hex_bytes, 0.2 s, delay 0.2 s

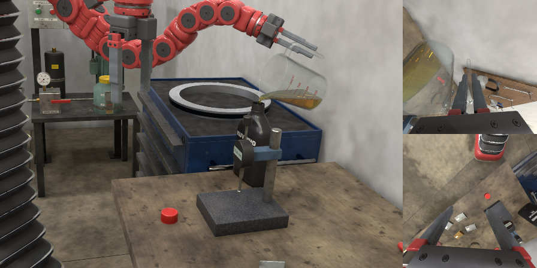R -111 239 809, 0 100 0, 45 0 89, 80. L 297 208 1177, 88 31 -36, 37 -92 12, 10. Camera 573, 3 36 93, 100 -7 0

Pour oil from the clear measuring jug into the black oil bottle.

8008008008008008000007F68067ED800800800FE7
